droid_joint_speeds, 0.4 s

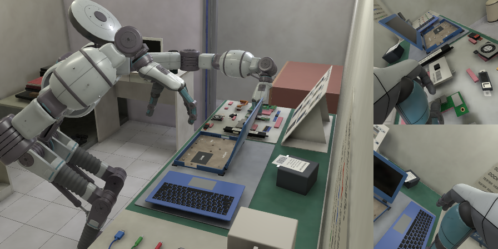R joints 137 92 -63 118 -97 94 -143, 560 -536 311, 1 0 -100, 97 -25 1, 119, tips 21 -14 152, 30 130 154, 6 130 155. L joints 122 29 -82 57 120 -83 -77, 894 134 28, 0 0 -100, 22 97 0, 9, tips 24 -37 133, 27 -79 135, 8 -54 93. Torso joints 278. Base. Camera 718 -1581 754, -9 91 -41, 100 10 -1

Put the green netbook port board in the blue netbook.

[0.00, 0.00, 0.00, 0.00, 0.00, 0.00, 0.00, 0.00, 0.000, 0.000, 0.000, 0.000, 0.000, 0.000, 0.000, 0.000, 0.000, -0.02, 0.00, 0.01, -0.01, -0.01, 0.01, -0.02, 0.93, 0.000, 0.000, 0.000, 0.000, 0.000, 0.000, 0.000, 0.000, 0.000, 0.000, 0.000, 0.000, 0.000]
